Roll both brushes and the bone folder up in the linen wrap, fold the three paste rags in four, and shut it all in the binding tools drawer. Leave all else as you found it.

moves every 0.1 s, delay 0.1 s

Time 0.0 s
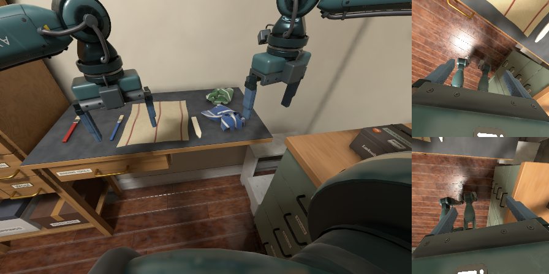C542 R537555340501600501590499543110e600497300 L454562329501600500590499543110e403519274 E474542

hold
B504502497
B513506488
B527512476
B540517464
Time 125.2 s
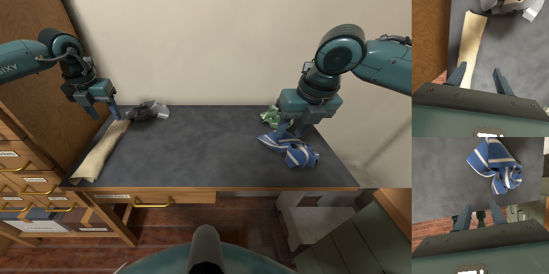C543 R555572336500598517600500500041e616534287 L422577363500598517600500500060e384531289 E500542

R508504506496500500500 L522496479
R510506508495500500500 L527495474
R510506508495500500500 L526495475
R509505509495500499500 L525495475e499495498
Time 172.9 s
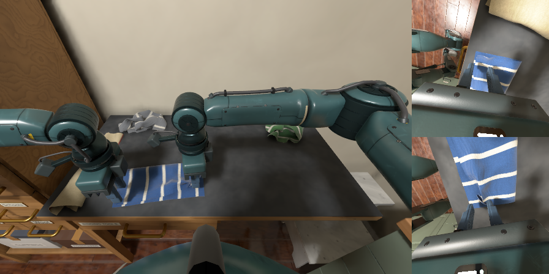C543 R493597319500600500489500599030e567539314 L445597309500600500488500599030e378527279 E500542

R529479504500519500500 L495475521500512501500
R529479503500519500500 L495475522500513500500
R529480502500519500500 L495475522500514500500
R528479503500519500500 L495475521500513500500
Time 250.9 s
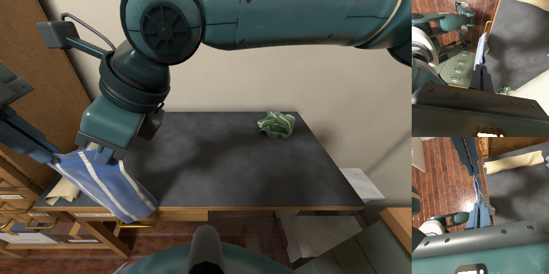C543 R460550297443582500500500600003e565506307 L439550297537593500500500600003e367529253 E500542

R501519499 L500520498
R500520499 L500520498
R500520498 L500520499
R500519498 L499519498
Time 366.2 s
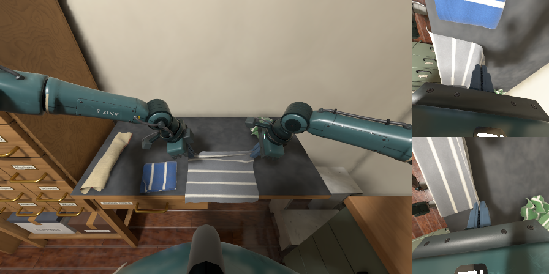C543 R541608352473592530509471595002e613552289 L487609352532592524492478597002e411525308 E500542

R500502486507501500500 L500502486506499500500e493501497
R501505485507502500500 L500505486506498500500
R501505485507502500500 L499505486506497499500
R500504485507502500500 L499505485506498500500
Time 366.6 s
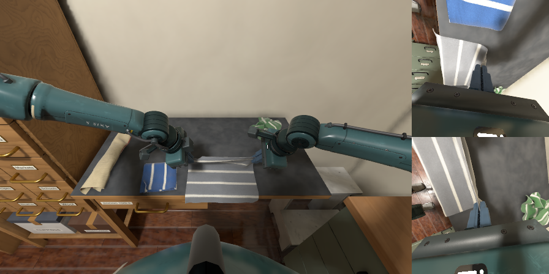C543 R541609346475588539511462592002e617552284 L487610346531589532490470595002e408525306 E500542

R500504485507502500500 L500505485506498500500
R501504485508502500500 L500504486506498500500
R501505485507502500500 L500504486506498500500
R500506487506502500500e505503492 L500506487505498499500
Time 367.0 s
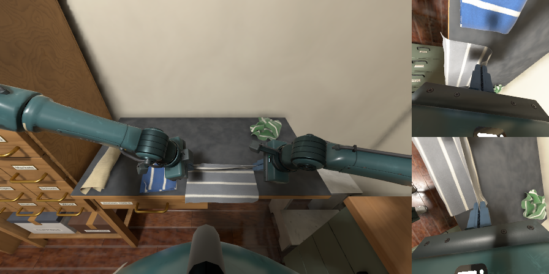C543 R542611339476583550514452587002e620554279 L487612340531586541487462591002e406527306 E500542

R500508488505501500500 L500508488504498499500
R500509488504501500500 L500509489503499500500
R500510488504501500500 L500509489503499500500
R501510488504501500500 L500509488503499500500e500511501
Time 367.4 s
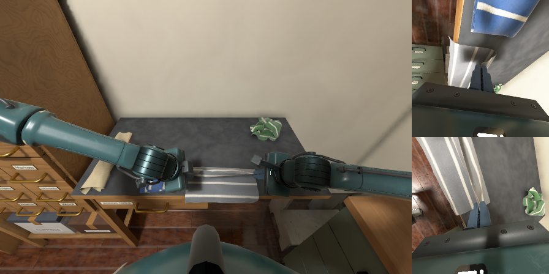C543 R542615334477580556515447583002e622556276 L487615335530583546485457589002e405533306 E500542

R500510488504501500500 L500510488503499500500e500513501
R500509488504502500500 L501510488503499500500e502513502
R500509488503502500500 L500509489503499500500e501513501
R501510489502501500500e501506496 L500510489502499500500e501512501
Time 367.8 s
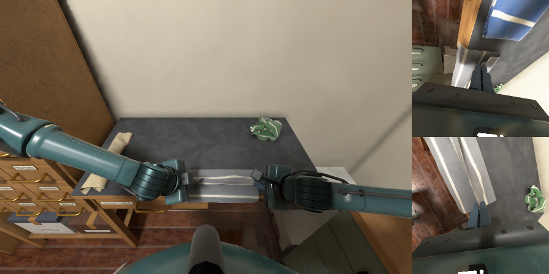C543 R542619329478576561517442579002e622560273 L487619330530581550483453586002e405539306 E500542

R500510489e501505495 L500510489
R500509490e501503495 L500510489
R500510490 L499510490
R500507494 L500507494
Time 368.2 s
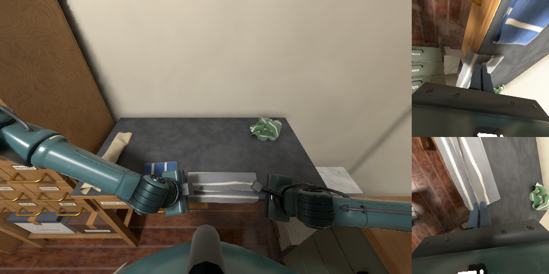C543 R542623325478576562517441579002e623562271 L487623326529581551482452586002e406543306 E500542

hold
L500500500
hold
R500499499500500500522 L500499500500500500522
R501500498 L500500498
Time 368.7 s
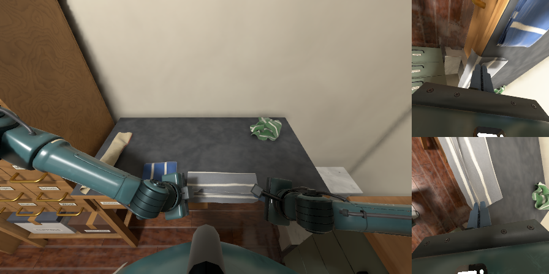C543 R542624324478576562517441579002e623563270 L487624325529581551482452586003e406545306 E500542

R501500497 L500500497
R500500497
hold
hold
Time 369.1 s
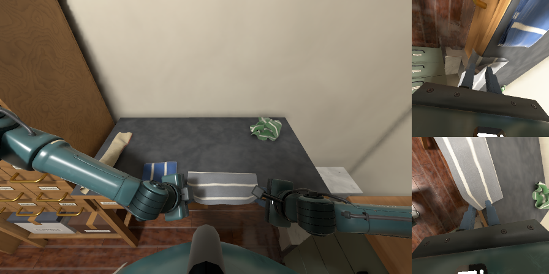C543 R542624323478576562517441579024e623563270 L487624324529581551482452586024e406545306 E500542

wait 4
R501498497 L499498496
R502496494 L498495493
R503495492 L497494492
R502495492 L497494492
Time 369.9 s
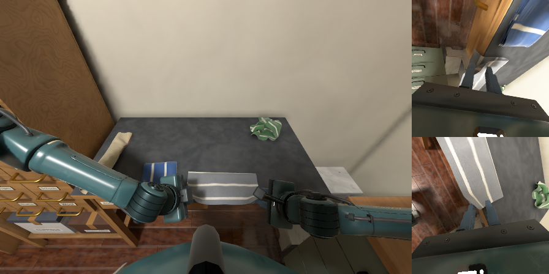C543 R542623321478576562517441579024e624562269 L487623322529581551482452586024e405545306 E500542

R502496492 L498495492
R503495492 L498494492
R506492492 L495491492
R509489492 L491487492
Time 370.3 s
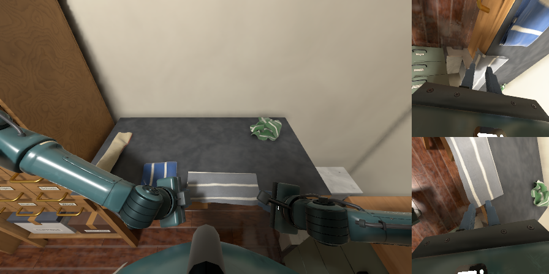C543 R543621317478576562517441579024e625561267 L486621319529581551482452586024e404544305 E500542

R510489493 L490486491
R507493497 L491487491
L494492495
R500500500
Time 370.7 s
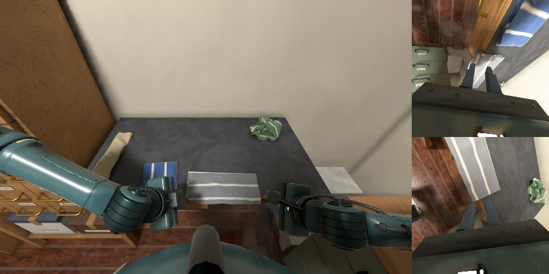C543 R547617315478576562517441579024e628557262 L482615315529581551482452586024e399541303 E500542

hold
hold
hold
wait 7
R501499502496505503516
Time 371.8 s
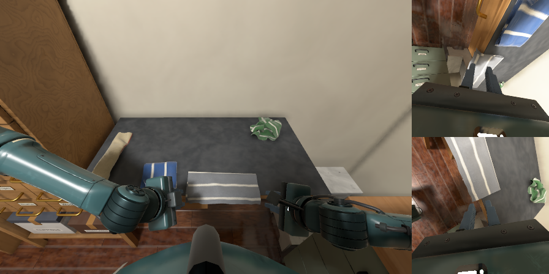C543 R547617315478576562517441579024e628557262 L481615315529581551483452586024e398540302 E500542

R503497505492511506500
R504496507490515508500
R504496506491515508500
R503497505491515508500
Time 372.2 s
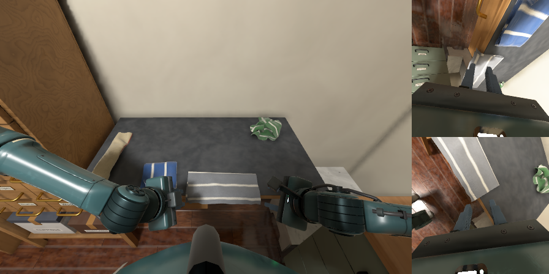C543 R548616317481580556535452581040e628556263 L481615315529581551483452586024e398540302 E500542

R503497505490514508500
R503496506490514508500
R504496506491514508500
R504497505491515508500
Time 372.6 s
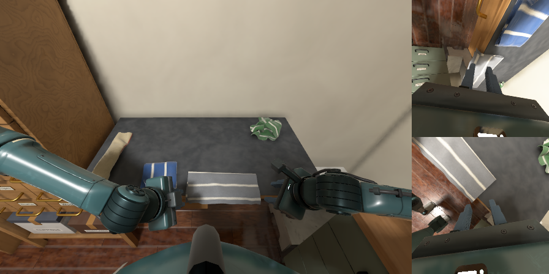C543 R549614319482585549556468577040e627556265 L481615315529581551483452586024e398540302 E500542

R503497505490515508500
R503496505490514508500
R503496506490514508500
R503496506491514508500
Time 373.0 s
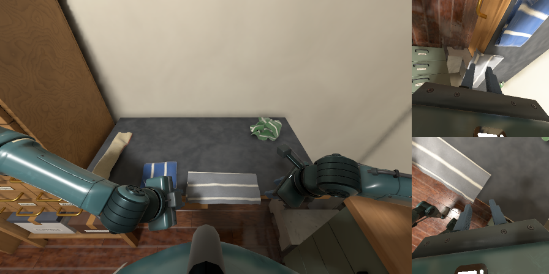C543 R550613321481589540574486566040e627555266 L481615315529581551483452586024e398540302 E500542

R502496505491514508500e500494503
R503496505490515508500
R503497505490515508500
R501500501492514509500
